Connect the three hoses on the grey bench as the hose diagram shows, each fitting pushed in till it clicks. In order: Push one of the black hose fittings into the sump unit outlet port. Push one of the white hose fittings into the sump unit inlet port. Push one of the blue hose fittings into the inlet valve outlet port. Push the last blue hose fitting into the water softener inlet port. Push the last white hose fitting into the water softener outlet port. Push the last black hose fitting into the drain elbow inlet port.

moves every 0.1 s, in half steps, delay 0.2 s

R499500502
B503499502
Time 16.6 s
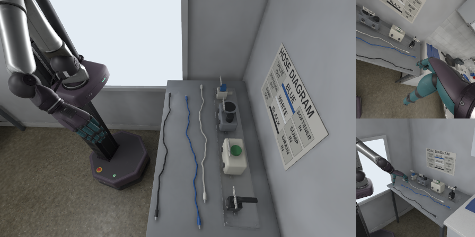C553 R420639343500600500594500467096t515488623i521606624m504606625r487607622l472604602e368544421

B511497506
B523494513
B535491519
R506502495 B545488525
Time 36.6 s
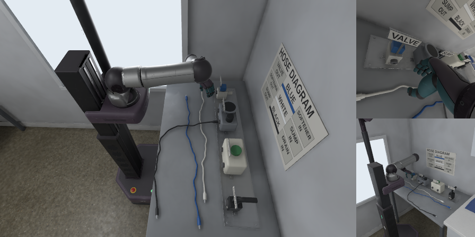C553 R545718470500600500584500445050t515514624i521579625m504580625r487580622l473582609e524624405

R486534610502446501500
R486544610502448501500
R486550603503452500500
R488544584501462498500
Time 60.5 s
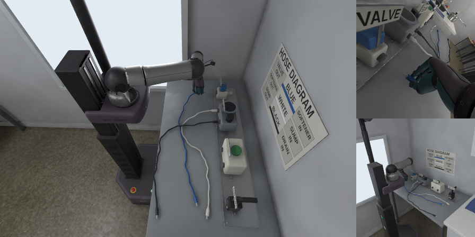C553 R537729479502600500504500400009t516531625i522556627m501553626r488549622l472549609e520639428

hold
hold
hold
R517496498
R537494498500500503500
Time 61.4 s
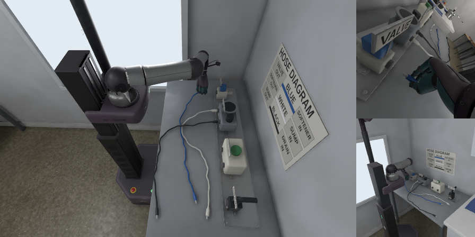C553 R545729479501600500499500400009t516531625i522556627m501553626r488549622l472549609e519640430

R541496496
R536496495
R538496494
R539498492
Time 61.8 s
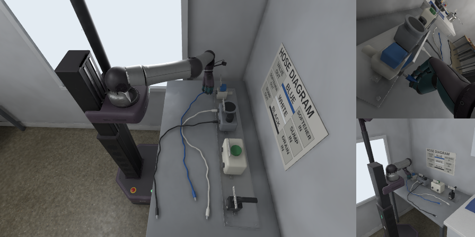C553 R553728479500600500500500400009t516531625i522556627m501553626r488549622l472549609e518641433

R541498493
R541498496
R538496497
R525496497
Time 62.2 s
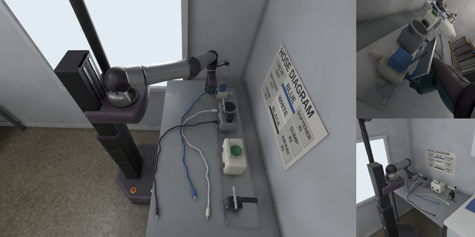C553 R557729478499600500501500400009t515531625i521556627m501553626r488549622l472549609e517642435

R515496497
R504496498
R493496499
R484496501
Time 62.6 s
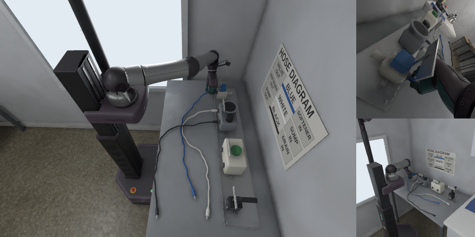C553 R558729478498600500501500400009t514531625i521557627m501554626r488549622l472549609e516643436

R484498501
hold
hold
hold
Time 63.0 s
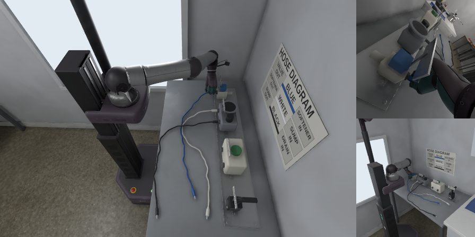C553 R557729478500600500500500400009t516531625i522556627m501553626r488549622l472549609e517642435

hold
R493498499t503537484i497476490m503491495r500499498l499503501
Rt500518494i499496498m502504499r499510500l497511502
R494498501t499493499i499515499m500520500r499522501l498524502
R496496499t498482500i500517498m501521500r500525501l501529499
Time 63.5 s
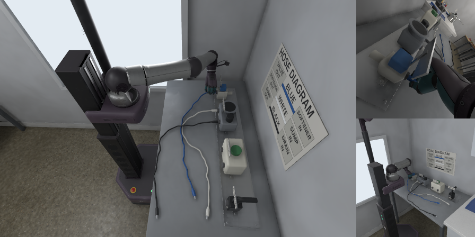C553 R557729479500600500500500400009t517531625i522557627m502553626r488549622l472549609e517642434

R491486498t498477500i500521497m501516499r501518500
R488470496t499486500i499513498m502511499r500510499
R474448488500504500500t500496500i499506500r500507499
R464432472500508500500t500501500
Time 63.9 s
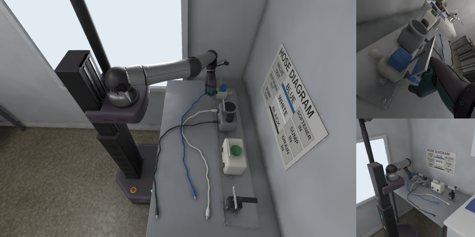C553 R556728479500600500500500400041t515518625i522574626m503574626r488573622l472578610e517642434

R458438437500516500500e528434425
R459456400500524500500i500499500
R462478369500530500500
R464492353500534500500
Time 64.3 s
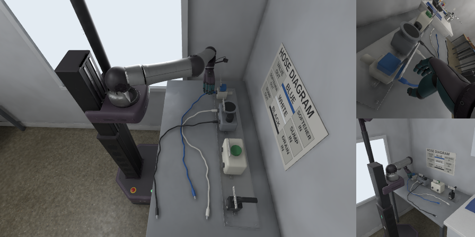C553 R552720476500600500497500400051t515514624i521580626m504580625r488580621l472581609e520635428

R463496348500536500500
R465498346499538502500
R465498346499538502500
R465500346499538502500
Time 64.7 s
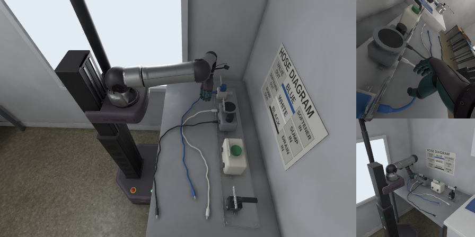C553 R547717455501600500481500402051t515514624i521579625m504580625r488580621l472581609e524628408

R463500348500536500500
R465498349500536500500
R465498349500536500500e462484369
R465498349500536500500e454486370
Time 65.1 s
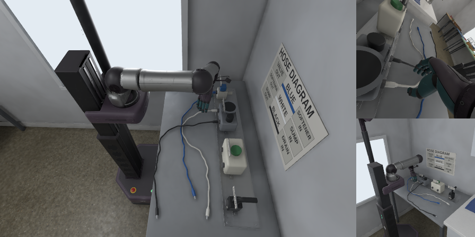C553 R542717432501600500461500408051t515514624i521579625m504580625r488580621l472581609e523624386

R465498349499536502500
R465498349499536502500
R465500349500536500500
R467500350500536500500
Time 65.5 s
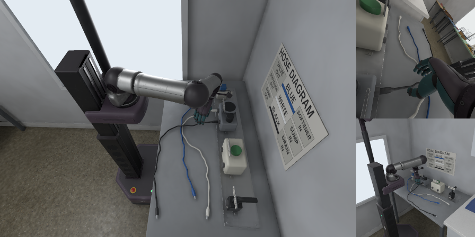C553 R537717408501600500444501417051t515514624i521579625m504580625r488580621l472581609e516621366

R467498350500536500500e423482400
R465498352500536500500e420484408
R465498349500536500500e416486412
R465498349500536500500e418484424
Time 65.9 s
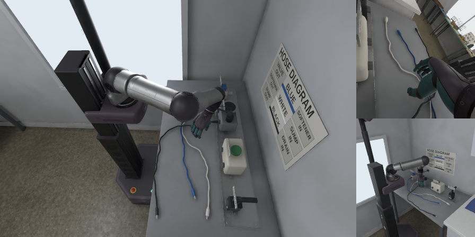C553 R532717385501600500429501429051t515514624i521579625m504580625r488580621l472581609e506617349

R467500350500536500500e417486431
R465502352499536502500e421492439
R465506352497536500500e426500445
R464512353498534499500
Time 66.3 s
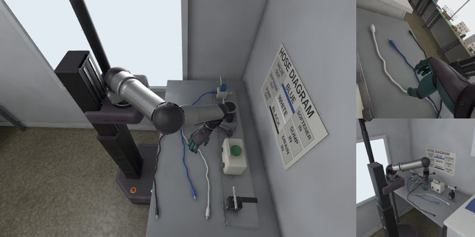C553 R527717361501600500417501444051t515514624i521579625m504580625r488580621l472581609e493614335

R465526356498532499500
R465538359498530499500
R468548372500528500500
R470554386500524500500
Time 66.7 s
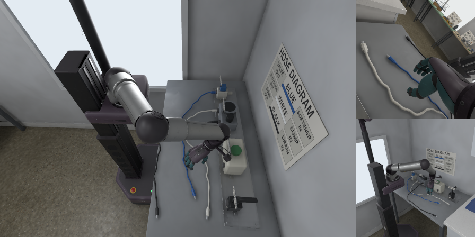C553 R522719338501600499408500461051t515514624i521579625m504580625r488580621l472581609e481615327

R476546413500518500500
R481536440498512499500
R490520467
R494510485
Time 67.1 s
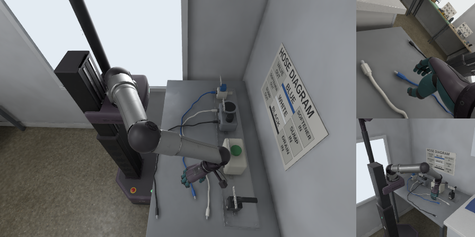C553 R518727319500600500403500474051t515514624i521579625m504580625r488580621l472581609e476620323

hold
hold
hold
hold
